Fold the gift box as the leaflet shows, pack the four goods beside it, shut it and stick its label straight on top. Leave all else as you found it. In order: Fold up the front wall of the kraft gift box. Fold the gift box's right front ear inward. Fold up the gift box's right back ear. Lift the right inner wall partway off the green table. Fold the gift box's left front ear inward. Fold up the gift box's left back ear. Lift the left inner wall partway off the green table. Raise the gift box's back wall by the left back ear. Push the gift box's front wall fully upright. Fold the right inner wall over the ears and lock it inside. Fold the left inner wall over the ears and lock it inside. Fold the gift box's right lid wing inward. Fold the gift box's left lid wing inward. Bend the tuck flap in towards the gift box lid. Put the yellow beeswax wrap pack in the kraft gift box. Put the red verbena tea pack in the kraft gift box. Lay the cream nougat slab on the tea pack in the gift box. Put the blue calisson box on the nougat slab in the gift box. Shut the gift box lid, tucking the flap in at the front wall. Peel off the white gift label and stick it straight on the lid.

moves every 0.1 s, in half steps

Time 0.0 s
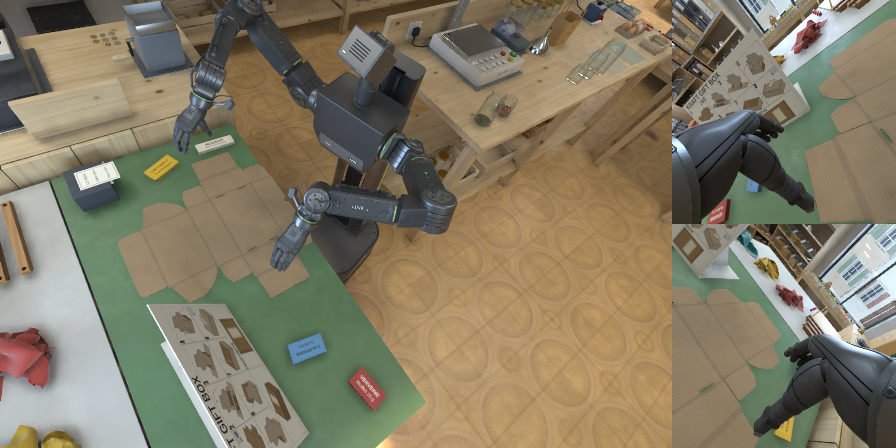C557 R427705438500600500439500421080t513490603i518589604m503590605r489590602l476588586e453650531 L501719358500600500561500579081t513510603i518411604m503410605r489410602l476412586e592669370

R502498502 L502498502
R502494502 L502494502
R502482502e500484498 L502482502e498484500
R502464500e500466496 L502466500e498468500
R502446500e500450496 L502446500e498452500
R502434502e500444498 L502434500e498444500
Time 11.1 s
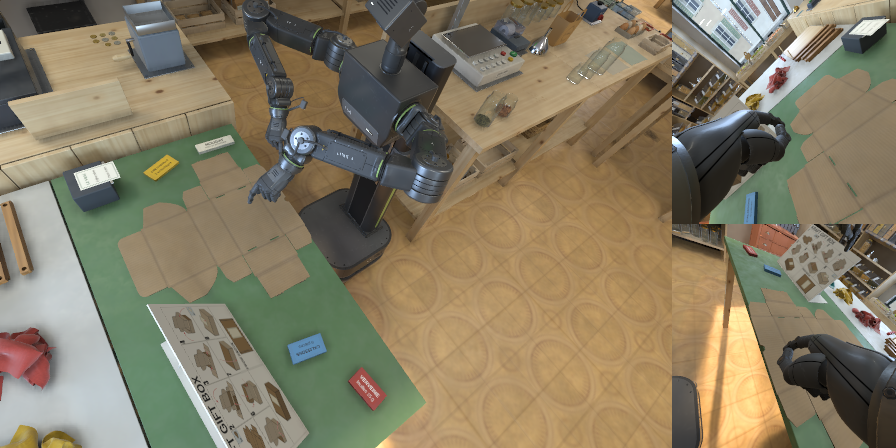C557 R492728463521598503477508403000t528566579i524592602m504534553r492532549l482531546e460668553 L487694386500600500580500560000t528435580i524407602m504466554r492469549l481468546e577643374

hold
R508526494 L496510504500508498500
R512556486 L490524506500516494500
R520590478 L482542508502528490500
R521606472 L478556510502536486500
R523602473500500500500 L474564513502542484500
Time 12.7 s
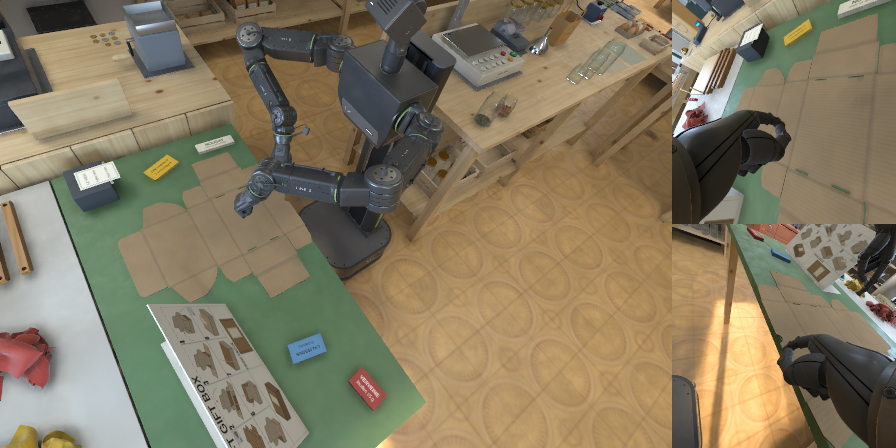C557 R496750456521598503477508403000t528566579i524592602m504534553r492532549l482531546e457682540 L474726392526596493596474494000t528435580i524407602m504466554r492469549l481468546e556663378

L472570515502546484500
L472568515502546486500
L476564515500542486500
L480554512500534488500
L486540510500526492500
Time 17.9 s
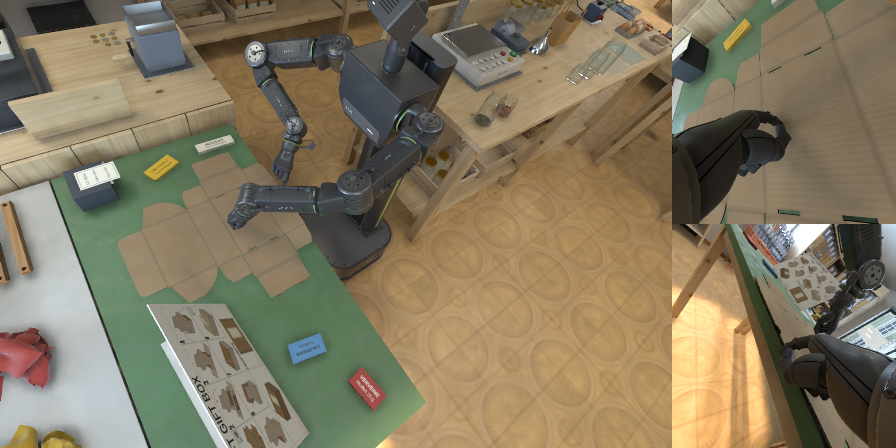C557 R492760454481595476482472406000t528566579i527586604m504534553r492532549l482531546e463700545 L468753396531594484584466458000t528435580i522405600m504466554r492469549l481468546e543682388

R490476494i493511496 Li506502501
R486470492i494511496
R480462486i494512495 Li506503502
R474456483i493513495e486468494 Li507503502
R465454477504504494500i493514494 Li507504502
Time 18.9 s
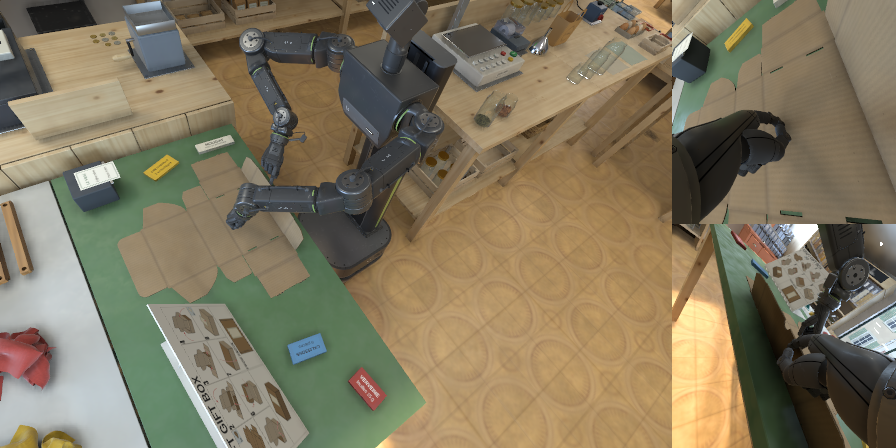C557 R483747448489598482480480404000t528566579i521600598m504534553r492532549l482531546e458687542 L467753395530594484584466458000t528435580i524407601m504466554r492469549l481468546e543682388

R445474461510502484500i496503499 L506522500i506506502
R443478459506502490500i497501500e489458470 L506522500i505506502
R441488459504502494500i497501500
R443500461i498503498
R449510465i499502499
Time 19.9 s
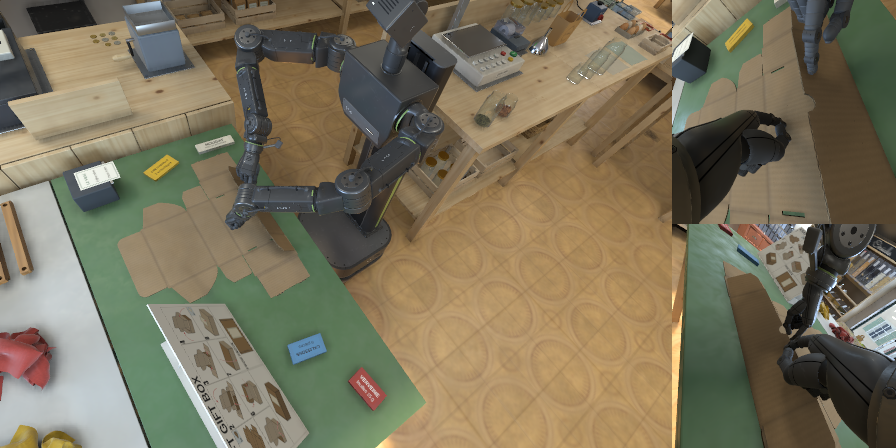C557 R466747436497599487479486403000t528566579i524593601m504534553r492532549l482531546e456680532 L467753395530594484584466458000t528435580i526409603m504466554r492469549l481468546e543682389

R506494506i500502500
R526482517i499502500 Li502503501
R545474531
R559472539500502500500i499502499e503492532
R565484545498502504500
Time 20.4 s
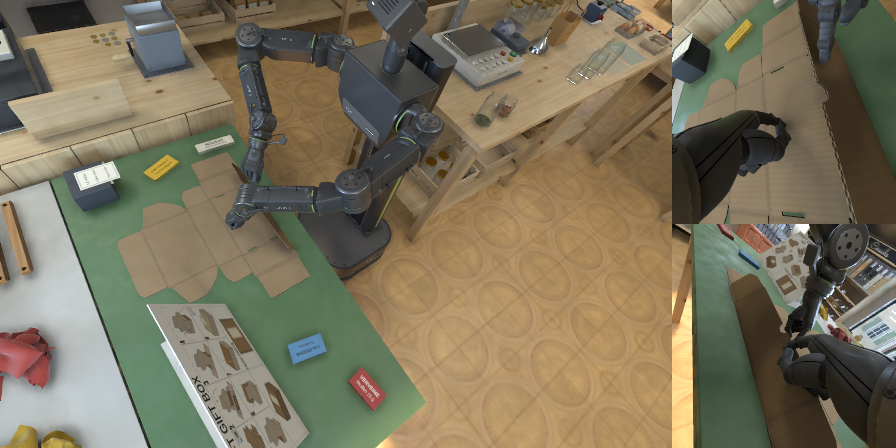C557 R471744439496599486478486404000t528566579i524594601m504534553r492532549l482531546e456680536 L467753395530594485584466457000t528435580i525409603m504466554r492469549l481468546e542682389

R569498549496500508500 Li502502500
R567516553492500514500i500500501
R557526559488500518500i500499501 Li501502500
R524524578488500514500i500498501
R484518594
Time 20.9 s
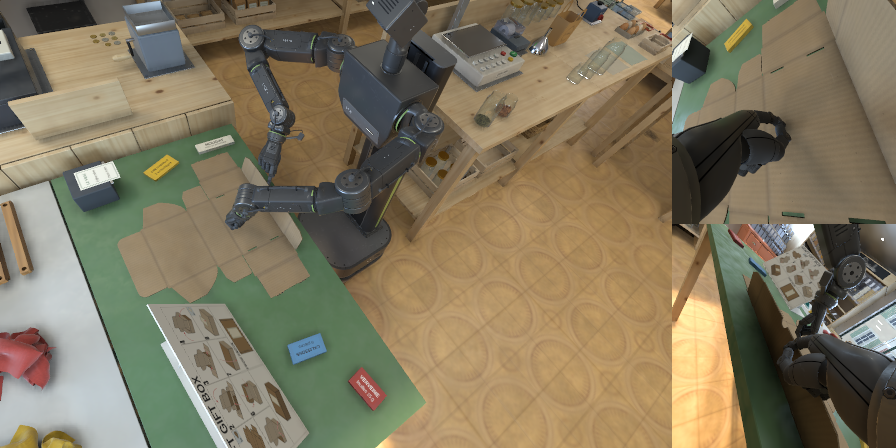C557 R482746450488597481479479405000t528566579i524594602m504534553r492532549l482531546e459687545 L467753395530594485584466457000t528435580i525408602m504466554r492469549l481468546e542682389

R454510609496500504500i500499500 Li501503501
R438512613 Li500504502
R432522607498500504500
R432534593498500506500
R440542571496500506500 Li501502501
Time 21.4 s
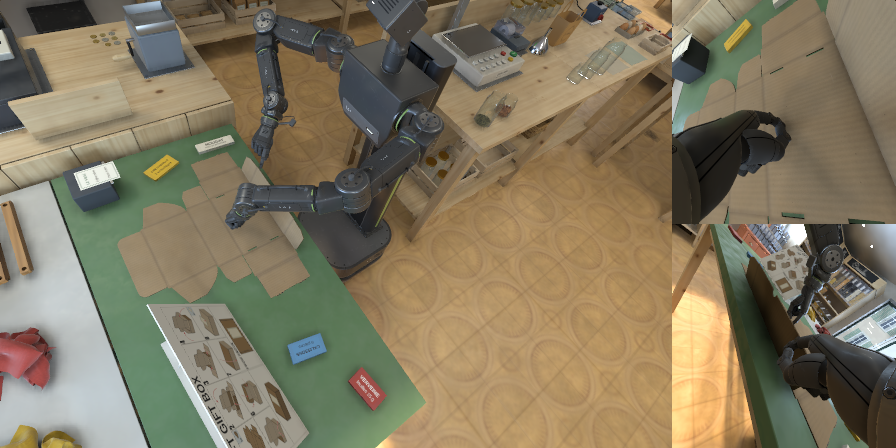C557 R471750471485596478480475405000t528566579i524593602m504534553r492532549l482531546e469683569 L467753396531594484584466457000t528435580i524409602m504466554r492469549l481468546e542682389

R451542551496500506500
R469532531 Li501501501
hold
hold
R498502500
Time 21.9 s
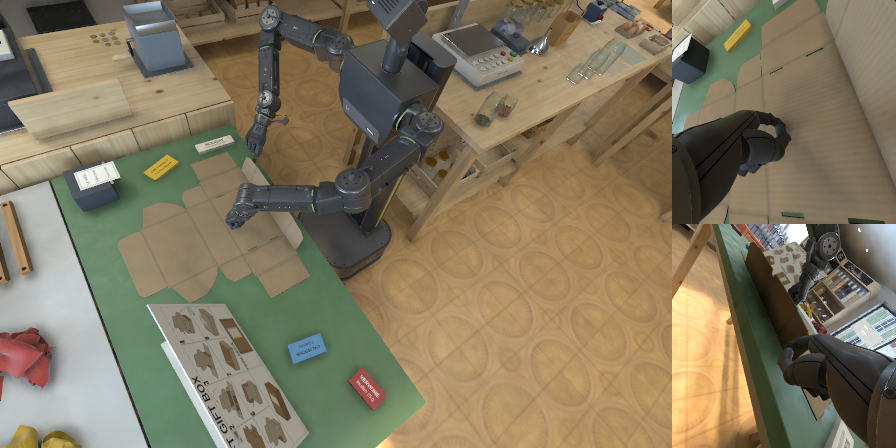C557 R464755477482595476481473406000t528566579i524593602m504534553r492532549l482531546e473683574 L467753396530594484584466457000t528435580i524408602m504466554r492469549l481468546e542682389

Li502501500
hold
R496500496
R480490484502500498500e488490486
R463480473504500496500e477482472 Li501500501
R447470459508498492500
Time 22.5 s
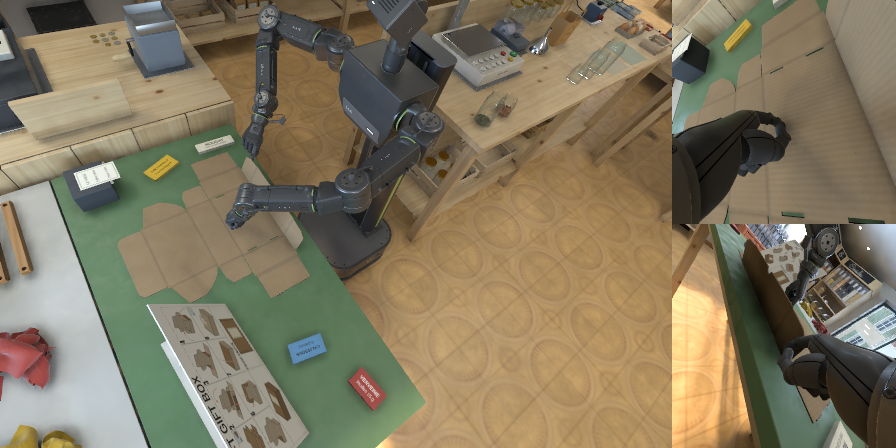C557 R461754475484596477480474405000t528566579i524593602m504534553r492532549l482531546e471682573 L467753395530594484584466457000t528435580i524408603m504466554r492469549l481468546e542682389

R443466449512494488500
R445464439514484484500 Li501502500
R451466433518474484500e444420399 Li501503501e490508512
R460468429522470486500e447400379 Li501503500
R467470431524470489500e457408373 Li502499499
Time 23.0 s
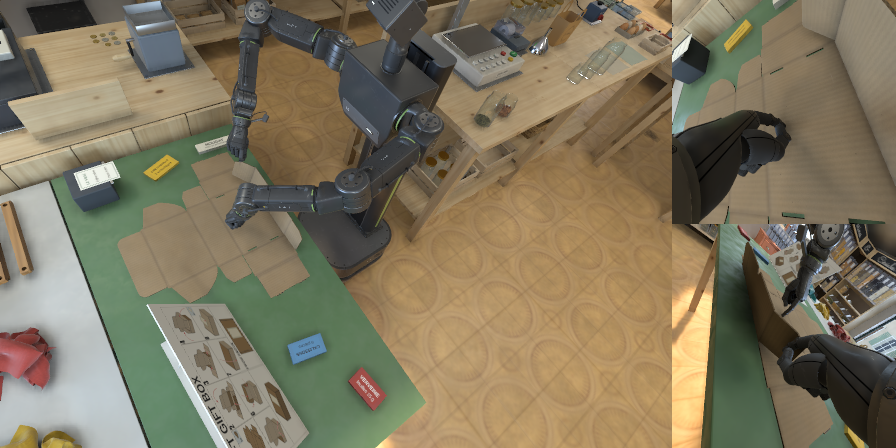C557 R453748464496599487492487401000t528566579i524591603m504534553r492532549l482531546e462670557 L467753396530594484584466457000t528435580i524409603m504466554r492469549l481468546e542682389

R478474428526468493500e468446385
R490480426528464497500i501503499e476490404
R506488426526458497500e480524416
R517496432524454499500e484530420 Li501500500
R525504439520452500500i500503499
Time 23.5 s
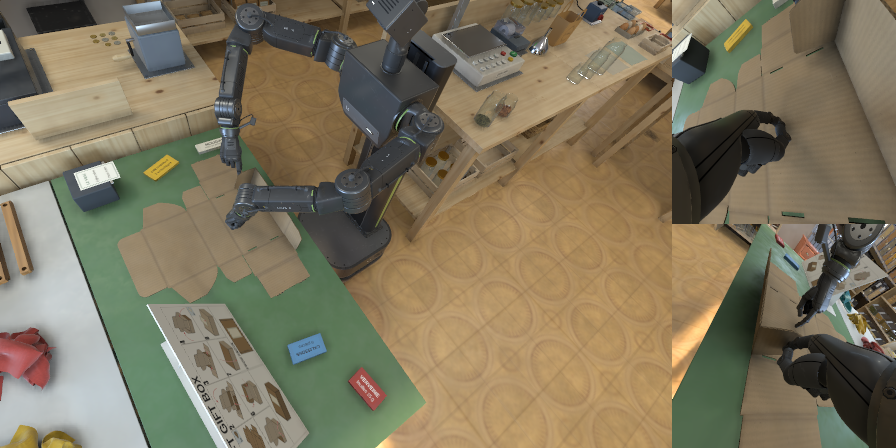C557 R451746451498600505518505402000t528566579i524592602m504534553r492532549l482531546e456666538 L467753395531594484584466457000t528435580i524408602m504466554r492469549l481468546e542682389

R529508445516450502500 Li501500501
R535514455510450502500i500503498
R541520465504452502500
R544524477502458500500
R544526487500466500500i501501499 Li501499499
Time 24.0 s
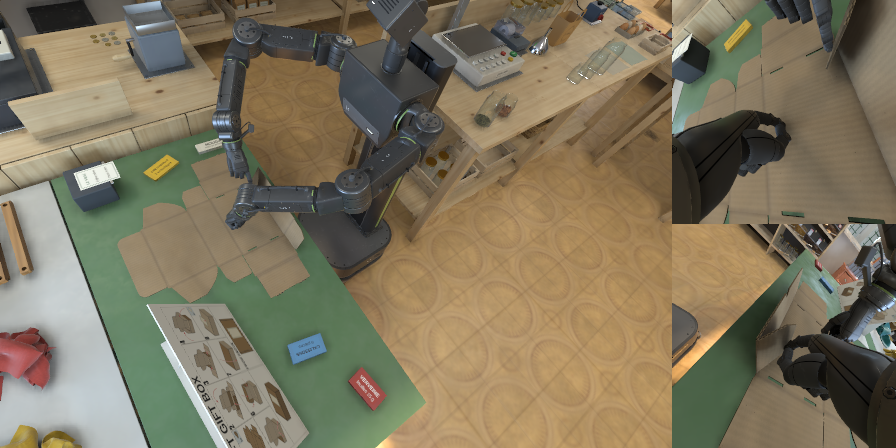C557 R458749444495599509547511413000t528566579i524594601m504534553r492532549l482531546e455671526 L467753395530594484584466457000t528435580i524408603m504466554r492469549l481468546e543682389

R534520495500476500500 Li501500500
R520512498 Li501499499
R500500500500500500500i501502500
R480490502500514500500
R464480507500526500500i501501500e500480516 Li500499500e486508514
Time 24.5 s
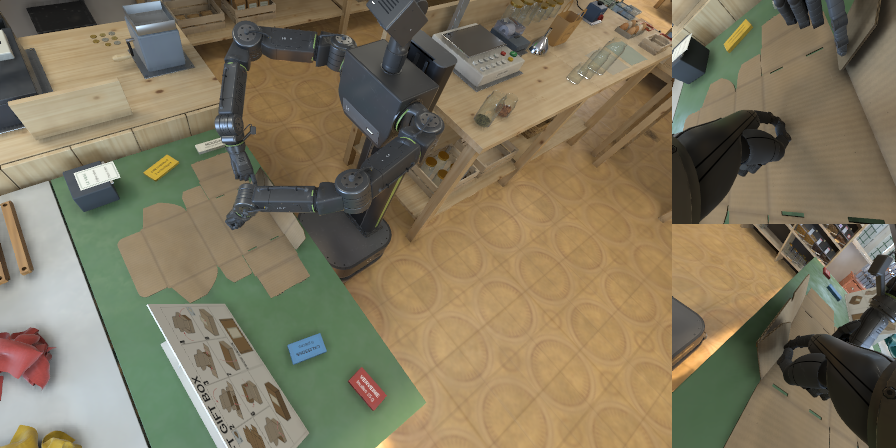C557 R460749444494599509550511414000t528566579i525596601m504534553r492532549l482531546e455673525 L467753395530594484584466457000t528435580i524408601m504466554r492469549l481468546e543682389

R456476515498538498500i501498501e501472528 Li500500501
R456478523496544498500i500497501
R461482533494548498500i500497501
R465488543490548498500i500497501 Li501499499
R469492551486546496500i500499501 Li501500500
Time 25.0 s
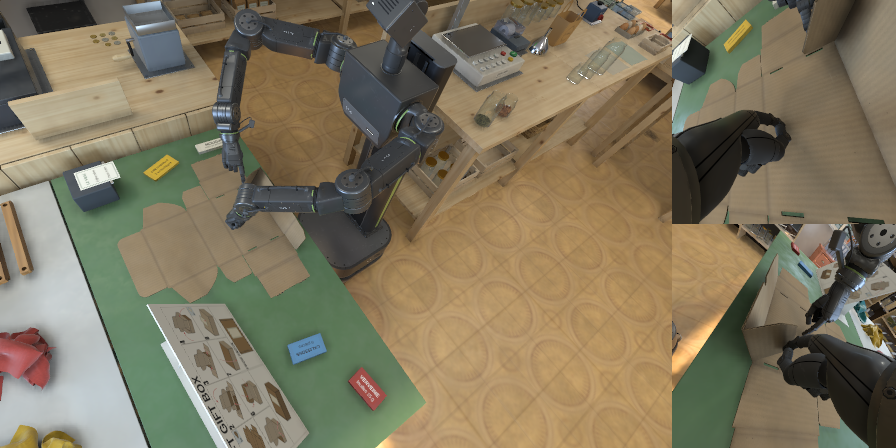C557 R452746450498600506523507403000t528566579i525592602m504534553r492532549l482531546e456668533 L467753395530594485584466457000t528435580i524408602m504466554r492469549l481468546e543682388

R463498555482542496500e512508584 Li501499499
R447502555482536498500e514518580
R421508536486530502500i499500500e509528552
R394512510492522506500e498530504
R376516487498516508500 Li501500500
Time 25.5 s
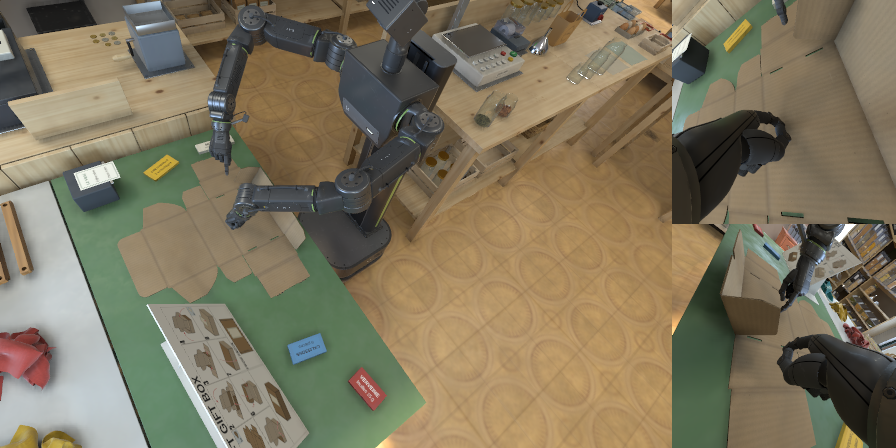C557 R439746457498600497501497400000t528566579i524592602m504534553r492532549l482531546e458671545 L467753396531594484584466457000t528435580i524408602m504466554r492469549l481468546e542682389

R365516471500514510500
R365518467500514510500
R369520467500512510500
R393528472500510508500
R426540482 Li501499501
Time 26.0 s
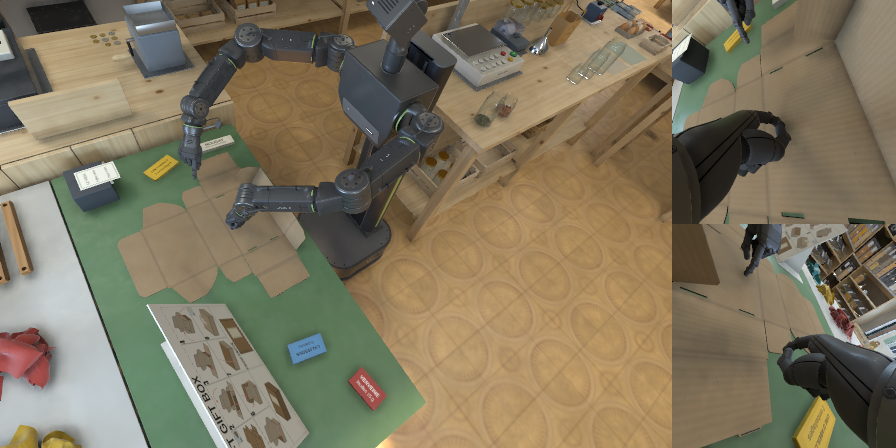C557 R414750451493600498493497400000t528566579i524592602m504534553r492532549l482531546e456679533 L467753396530594484584466457000t528435580i524408601m504466554r492469549l481468546e542682389

R460538489500504506500
R482528492500502504500
hold
Li501501500
hold
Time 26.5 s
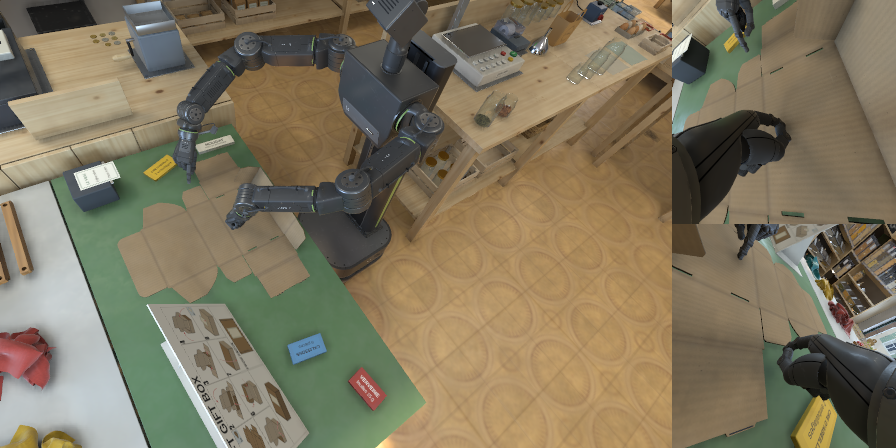C557 R411755450491600498492497400000t528566579i524592602m504534553r492532549l482531546e456684528 L467753395530594484584466457000t528435580i524408603m504466554r492469549l481468546e543682388

hold
R500514498 Li501498499
R502524496e502510488 Li501499499
R502528496e502512486
R502522494
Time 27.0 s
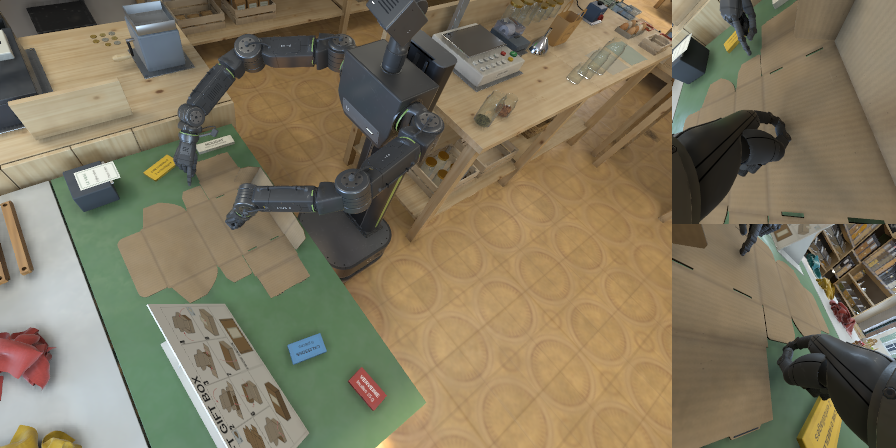C557 R411758450491600498492497400000t528566579i524592602m504534553r492532549l482531546e457685527 L467753395531594484584466457000t528435580i524408601m504466554r492469549l481468546e542682389

R506514490
R510508486 Li501499500
R514506482
R514506482500500498500i501500500
R510510486492500492500 Li501499501
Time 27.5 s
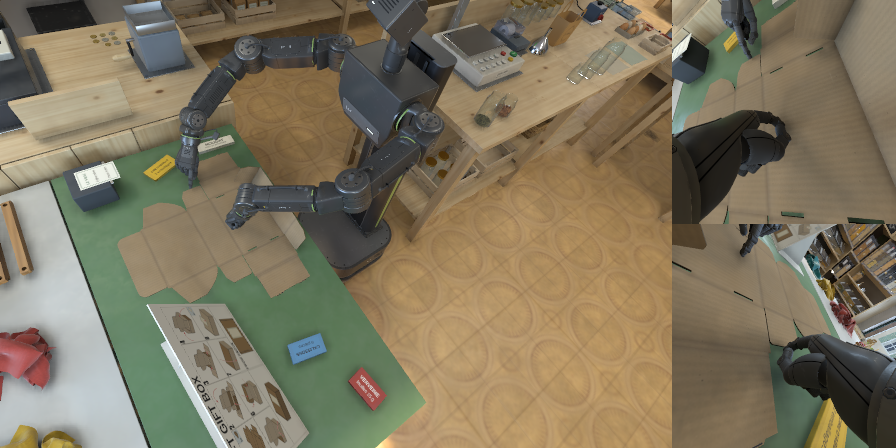C557 R412758448491600497492496400000t528566579i522591603m504534553r492532549l482531546e457686526 L467753395531594484584466457000t528435580i524408601m504466554r492469549l481468546e542682389

R506514492480500484500i502500499
R504518496472498479500i503502499 Li501500501
R502516498465498475500 Li502498500
R502512498465498475500i504504498 Li502497499
R502506498468500479500i505504498 Li502497499
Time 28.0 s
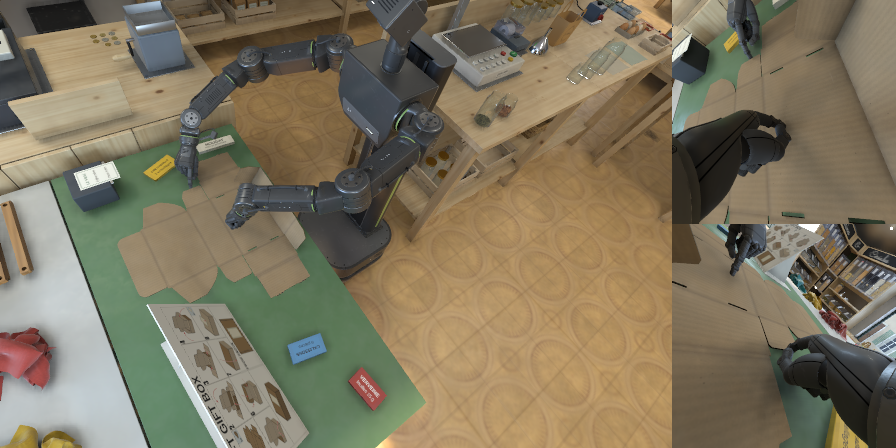C557 R413761447505597477490478403000t528566579i521588603m504534553r492532549l482531546e459695527 L467753395530594484584466457000t528435580i524409603m504466554r492469549l481468546e543682389

R504498496474500483500i505505498 Li502498499
R504490496480500486500i506508498 Li502498498
R508480492i506508497 Li501498498
R510470486i507509497
R516462478
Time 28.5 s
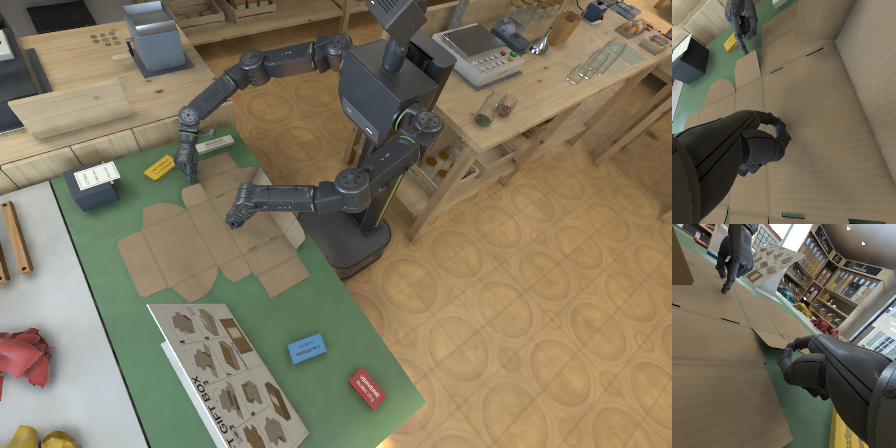C557 R413757446512594467487468406000t528566579i523588603m504534553r492532549l482531546e460699528 L467753396531594484584466457000t528435580i524409602m504466554r492469549l481468546e542682389

R521458470502498502500
R527456461510496506500i507509496
R533460455516496510500
R537468449522496514500i507510496
R541480441524496513500i507509496 Li503497499
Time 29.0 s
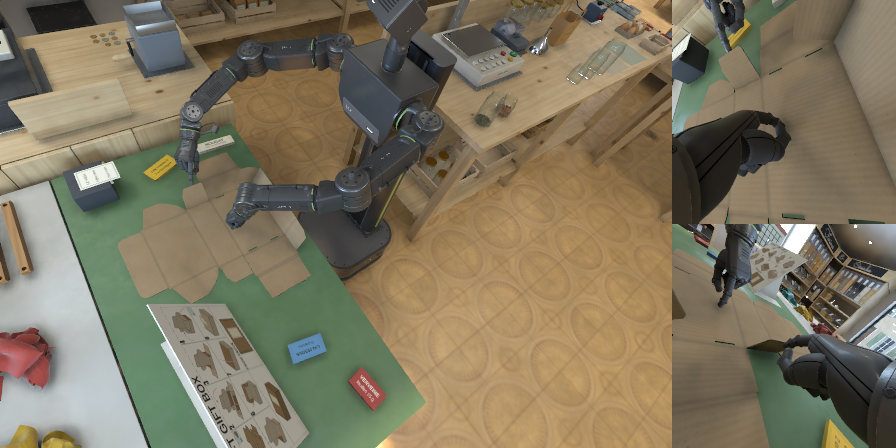C557 R418748440507596472489473404000t528566579i529601598m504534553r492532549l482531546e458692530 L467753396531594484584465457000t528435580i523409602m504466554r492469549l481468546e542682389

R543490435526498511500i504504497
R543496433526498511500i501494503 Li503498499
R545504433526498509500i499491505
R545514435526500509500i494489507 Li502498499
R543530439522500508500i493487508 Li502497499
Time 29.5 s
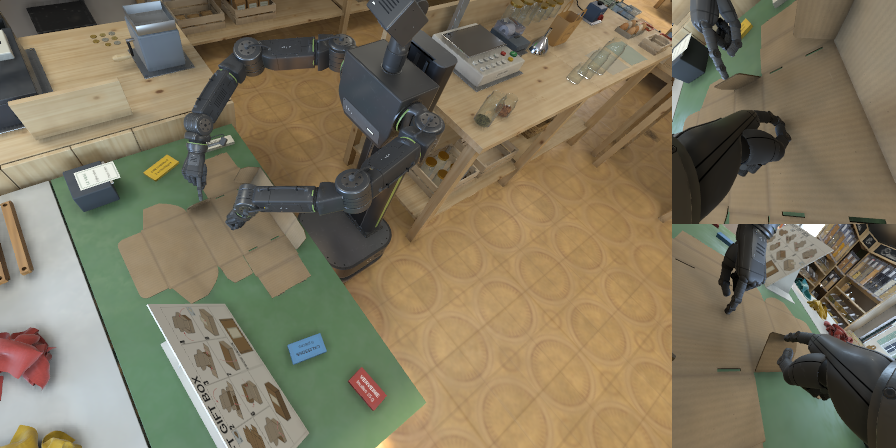C557 R426748428501599487491487401000t528566579i531601597m504534553r492532549l482531546e457684520 L467753395531594484584466457000t528435580i525408601m504466554r492469549l481468546e542682389

R537544447518500506500i492487508
R529552455i495492503e513510438 Li502496499
R521556468i497494502
R514544480i497495501
R506522492i498496501 Li502496500
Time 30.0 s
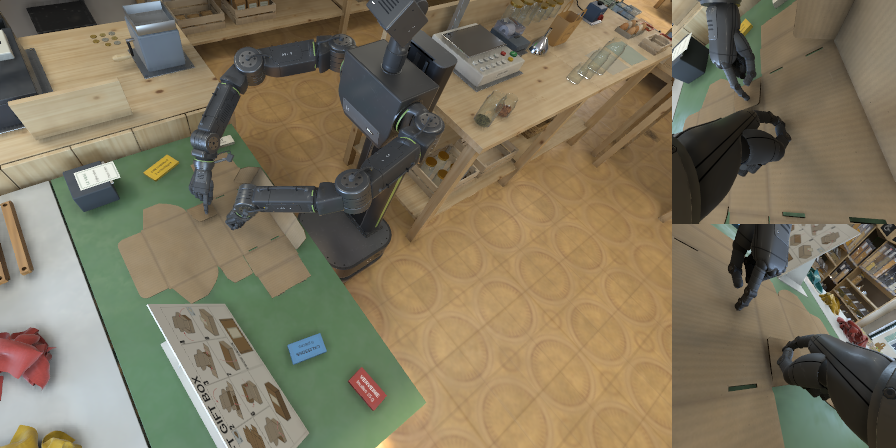C557 R431756421499600493491493401000t528566579i524590602m504534553r492532549l482531546e459685510 L467753395531594484584466457000t528435580i525408601m504466554r492469549l481468546e542682389

R496490504i499498501
R488466518i499499501 Li501497500
R475448535496500498500 Li501499500
R463442553490500496500i500500501 Li501501500
R451456569484500494500i501500500 Li501497498
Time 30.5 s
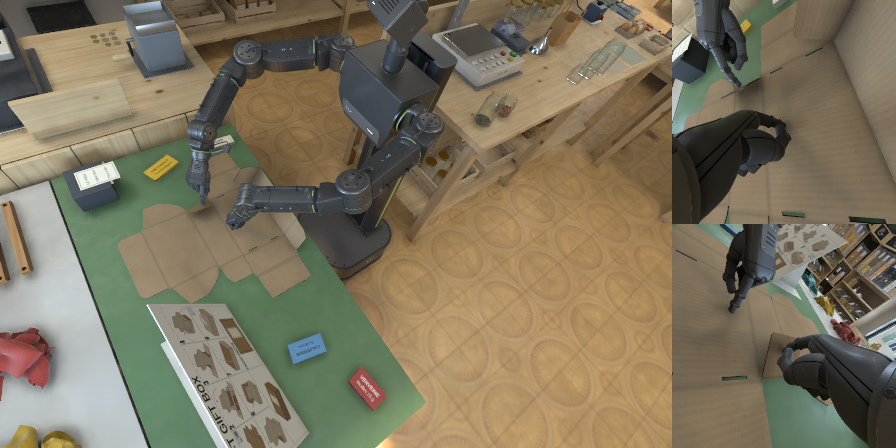C557 R428749426500599490491490401000t528566579i523590603m504534553r492532549l482531546e457683515 L467753395530594485584466457000t528435580i524409603m504466554r492469549l481468546e543682388

R446476579482500494500i501502499
R452492593e498516582 Li502496497
R462500605498500498500i501503499
R476500617512500502500 Li502495498
R487498624522500506500
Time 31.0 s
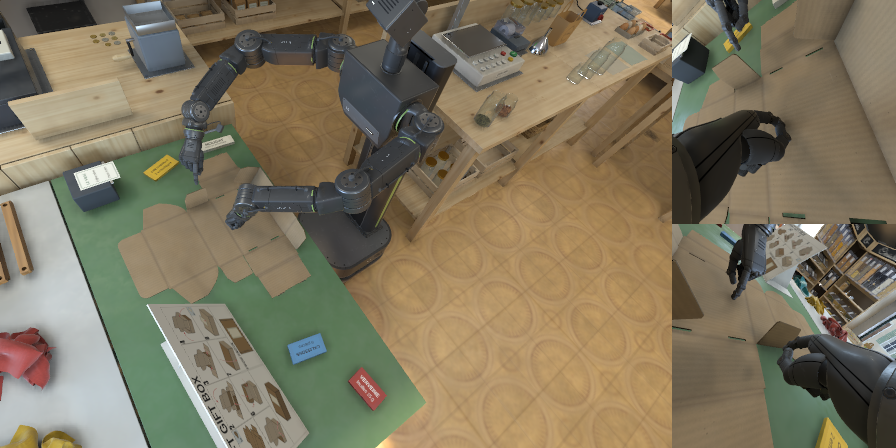C557 R420747446501599487491487401000t528566579i524592602m504534553r492532549l482531546e456684532 L467753395531594484584466457000t528435580i524409602m504466554r492469549l481468546e543682389

R493496630528500507500
R497494632530500507500
R499494632532500507500e514458580
R499496632532500507500e518460576
R499500628532502507500
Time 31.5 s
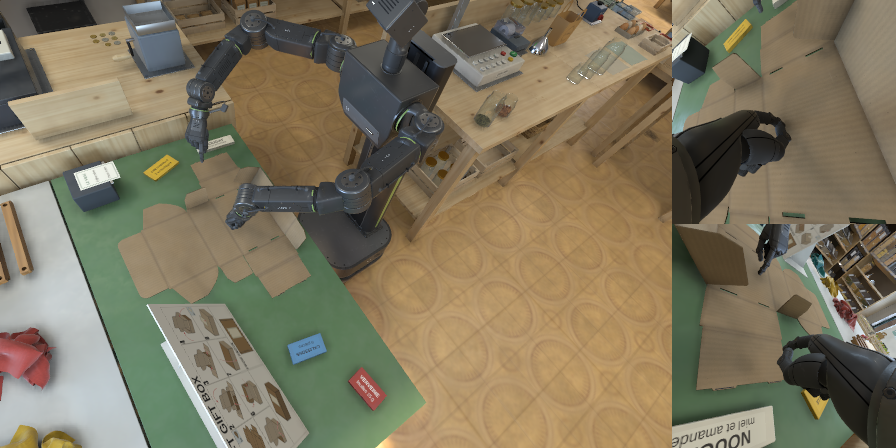C557 R419746472495600506491506401000t528566579i524593602m504534553r492532549l482531546e459676549 L467753395531594484584466457000t528435580i524408602m504466554r492469549l481468546e543682388

R501508618530502507500
R500526588524500505500
R499540554 Li502495498
R499536526
hold
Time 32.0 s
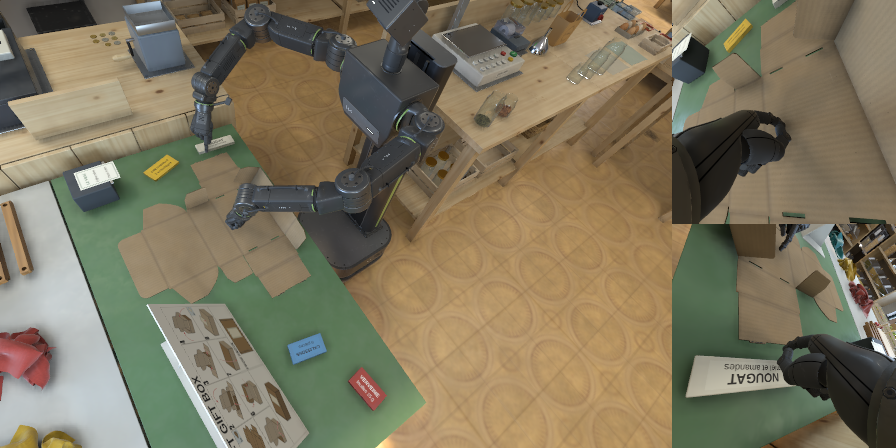C557 R419751486493598518491517402000t528566579i524593602m504534553r492532549l482531546e461675556 L467753395531594484584466457000t528435580i524409602m504466554r492469549l481468546e542682389

hold
R500504500
hold
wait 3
R500514494 L508522498
R498526490 L510522498
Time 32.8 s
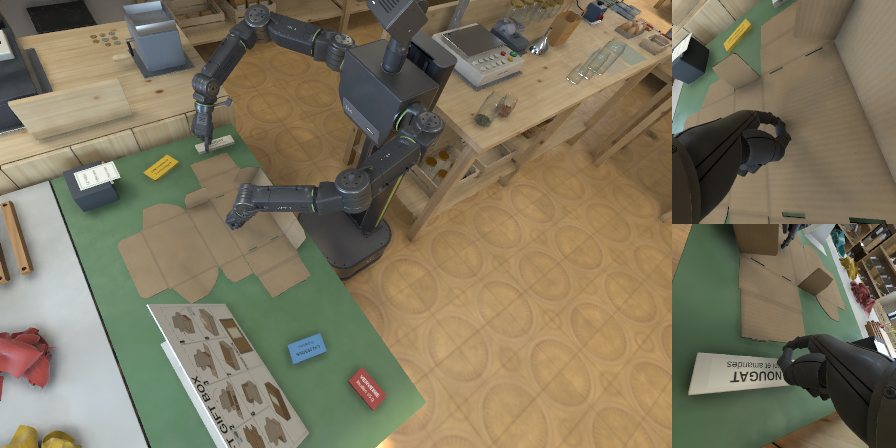C557 R419752487492598518491518402000t528566579i524593602m504534553r492532549l482531546e461675556 L467753395531594484584466457000t528435580i524408602m504466554r492469549l481468546e542682389

R500528490
R502522490 Li501495499
R506512488 L508522498
R510508486
R512506482 Li501497499
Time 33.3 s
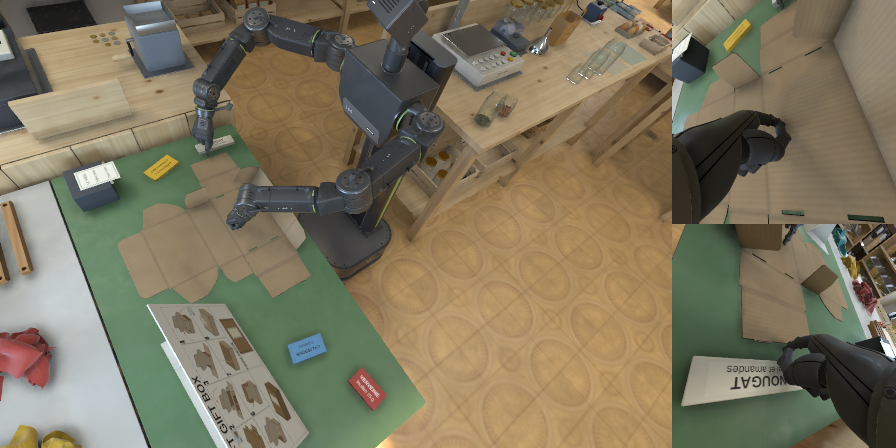C557 R420755485492598518491517402000t528566579i524592602m504534553r492532549l482531546e461677554 L468753395531594484584466457000t528435580i524407602m504466554r492469549l481468546e543682388

R512506482500498498500 Li501499500
R508510488492498492500 Li501496498
R504514494482498484500
R500516500471500477500
R498516502465500475500 Li501495497
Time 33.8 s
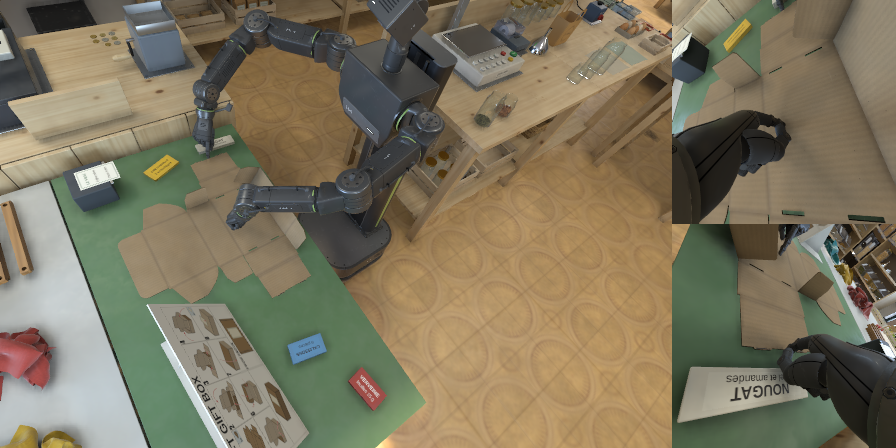C557 R421756483497599512492511401000t528566579i521588603m504534553r492532549l482531546e461679555 L468753395531594484583466457000t528435580i524407603m504466554r492469549l481468546e543682388

R498512502465500475500i504505498
R498504500467498477500 Li501497498
R500496498474498483500i505506498 Li501495497
R502488496482498486500i505507497
R506478492i506508497
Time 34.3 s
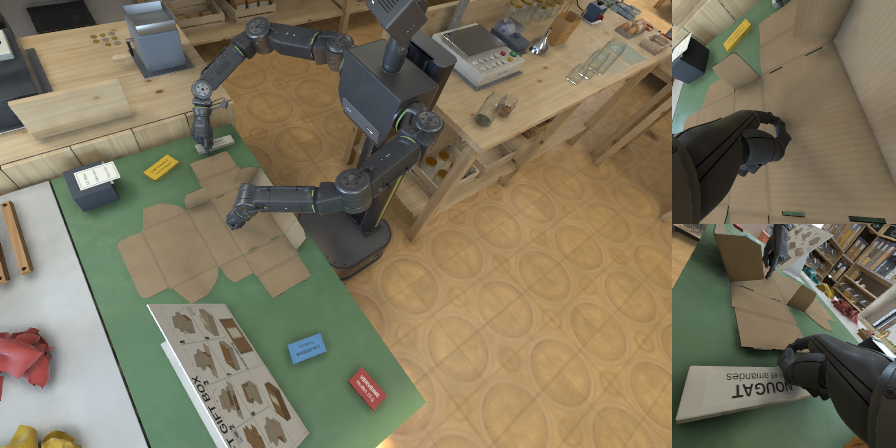C557 R420757483512599491492492401000t528566579i521588603m504534553r492532549l482531546e463686556 L467753395531594484583466457000t528435580i524408602m504466554r492469549l481468546e543682388

R508468488 Li501496498
R514460482i507509497e500478508
R519454474i507509496e500474508
R525452465504498502500i508510496e496468502 Li501497499
R531454459508498506500i508511495 Li501496499
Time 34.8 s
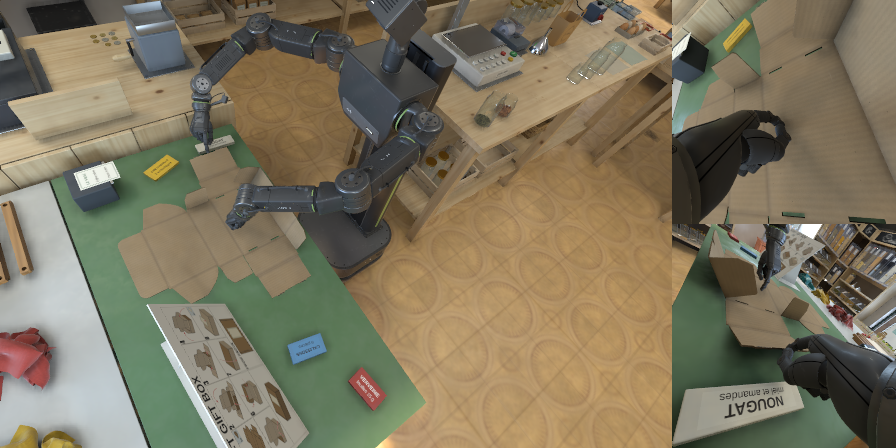C557 R422750481514598488491489401000t528566579i522587604m504534553r492532549l482531546e463682558 L467753395531594484583465457000t528435580i524408601m504466554r492469549l481468546e543682388

R535468455510498510500i509511495
R535484453506498510500i507511495
R529510459492500506500i505506497 Li501497500
R525534465478502502500i501505497 Li500499501
R521556474468502499500i500504498
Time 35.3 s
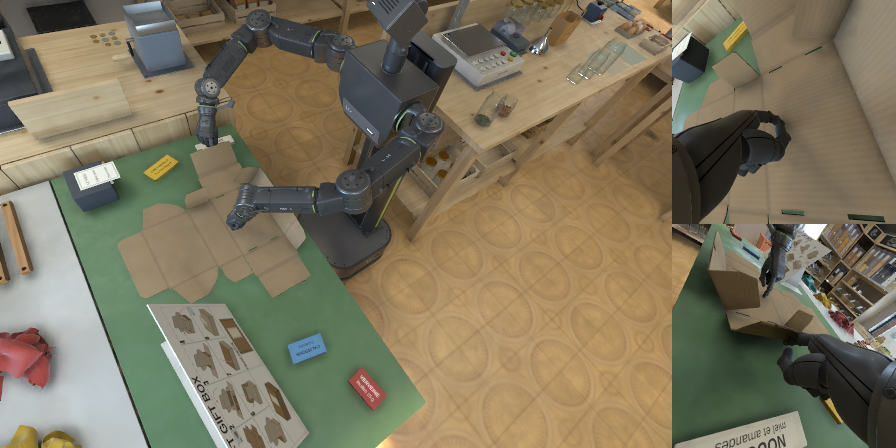C557 R428748472509599487492488401000t528566579i531601598m504534553r492532549l482531546e462680557 L468753395531594484583466457000t528435580i525406601m504466554r492469549l481468546e543682388

R520564478464504497500i498500500 Li500498500
R516552480466504495500i498500500
R514530480474504497500i499495502
R512496480486500500500i499496502
R512464480500498504500i498497502 Li500498499
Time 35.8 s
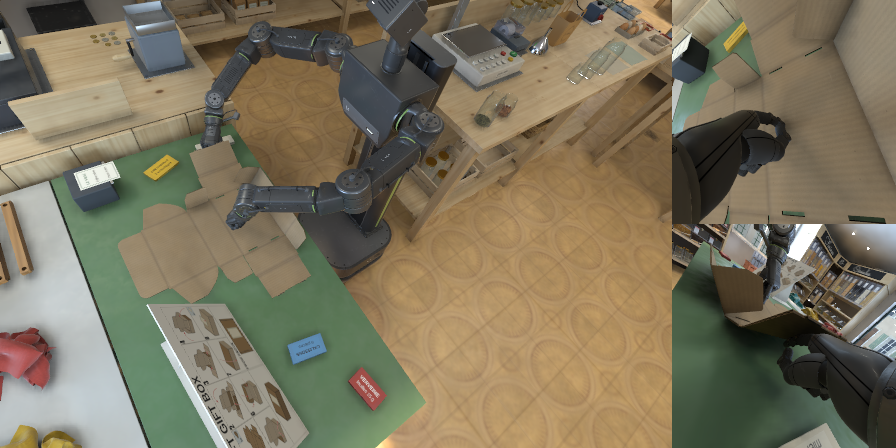C557 R431755468511594468490469406000t528566579i528598599m504534553r492532549l482531546e464690558 L467753395531594484583466457000t528435580i524407602m504466554r492469549l481468546e543682388

R513442476510494506500i498497501
R515432474516494508500i498496502
R517430470518494510500i497496502 Li500498500
R519432466520494510500i497497501
R523436461520494510500i498498501
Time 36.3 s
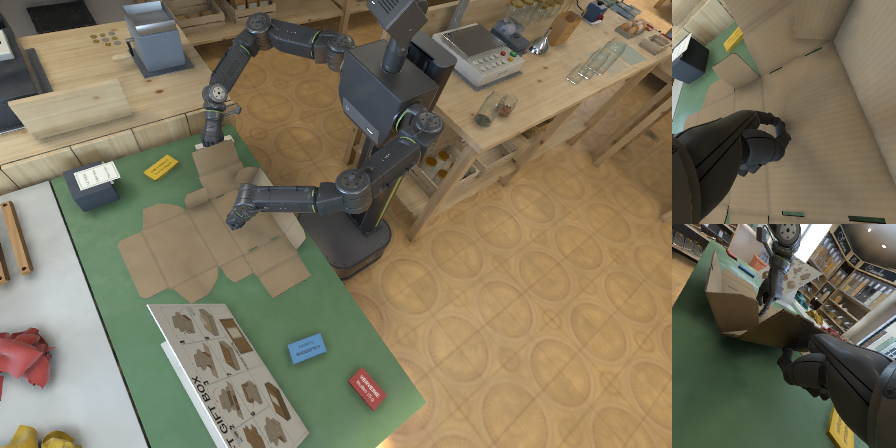C557 R434744463507597477495477403000t528566579i524591603m504534553r492532549l482531546e462681557 L467753395531594484583466457000t528435580i524407602m504466554r492469549l481468546e543682388

R525442455520494510500 Li500497499
R529450451518494510500 Li500499499
R533458445516496508500i501501499
R537466441512496506500 Li500498499
R537470443510496506500
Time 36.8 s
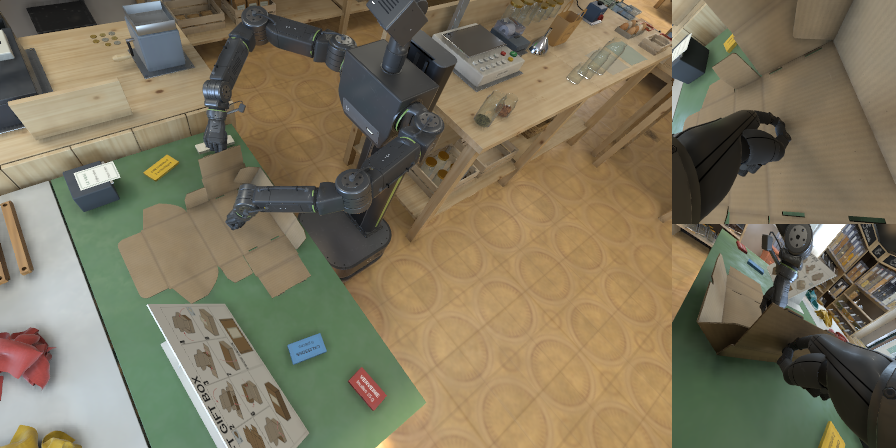C557 R439735455502599488499488401000t528566579i523588603m504534553r492532549l482531546e459673550 L467753395531594484583466457000t528435580i524408602m504466554r492469549l481468546e543682388

R521468468i501504499
R502468498
R477476535496502496500i502504499
R457484563488504492500i502504498
R444490581482506490500 Li500499500
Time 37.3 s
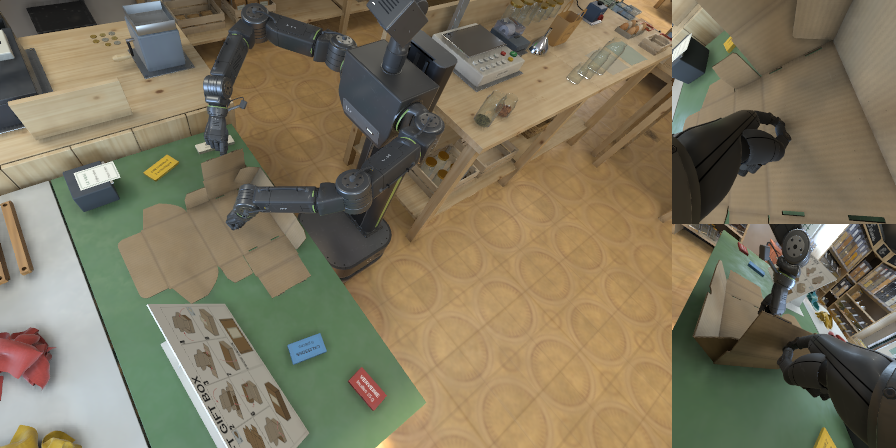C557 R440729455502599489499489401000t528566579i524592602m504534553r492532549l482531546e459672551 L468753395530594485583466457000t528435580i524407602m504466554r492469549l481468546e543682388

R438486585482506490500e528514571
R443468567490504494500
R455448535502500496500
R478438482518494502500i499499501
R501438434532492505500
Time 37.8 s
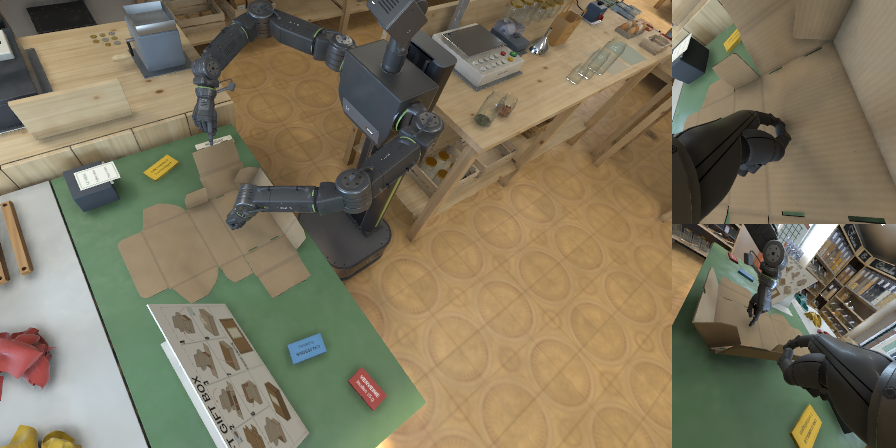C557 R431723466506598483497483401000t528566579i525594601m504534553r492532549l482531546e462672558 L467753395531594484583466457000t528435580i524408602m504466554r492469549l481468546e543682388

R530462395538490507500i499498501
R551486377538490509500e467454365 Li501499499
R565506373534492507500e477460362
R569516378530492507500e487466364 Li500498499
R564518395524494505500e495474376
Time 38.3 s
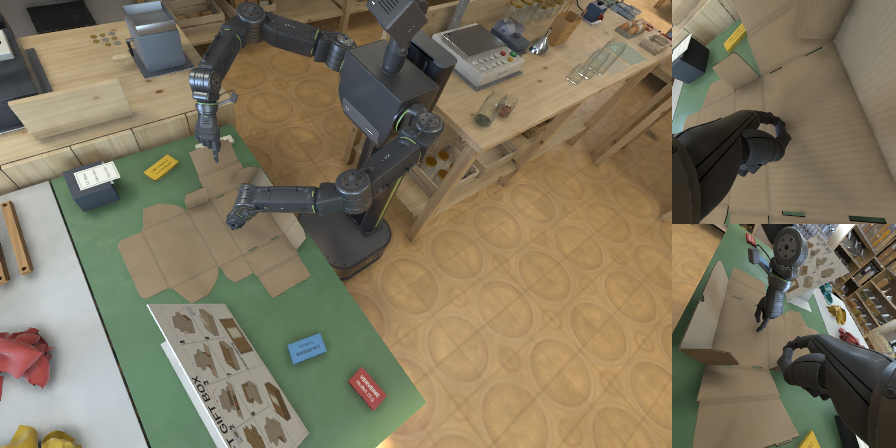C557 R439718445502600509504509400000t528566579i524592602m504534553r492532549l482531546e456664534 L467753395530594485583466457000t528435580i525407602m504466554r492469549l481468546e543682388

R552516415520494506500
R535512445 Li500499499
R517506470
hold
hold
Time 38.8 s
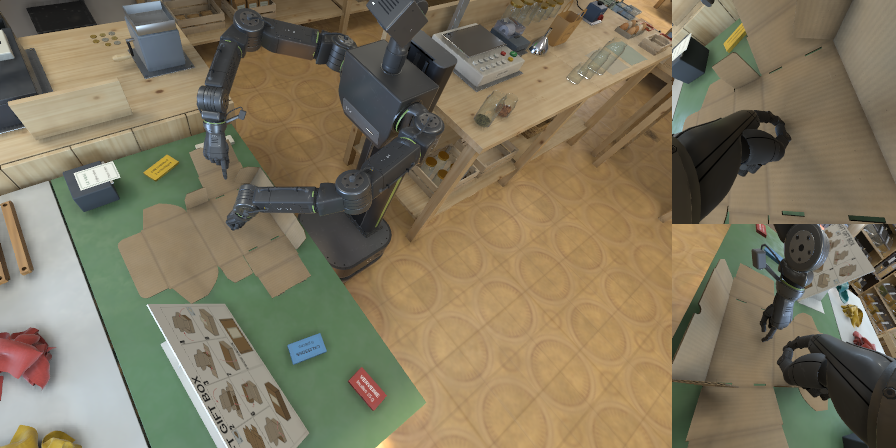C557 R446720434499598518506518402000t528566579i524592602m504534553r492532549l482531546e456661521 L467753395531594485583466457000t528435580i525407601m504466554r492469549l481468546e543682388

Li499501501
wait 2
Li500502501
Li500500501
R498502500
Li500500501
hold
R500502498
Li500500501
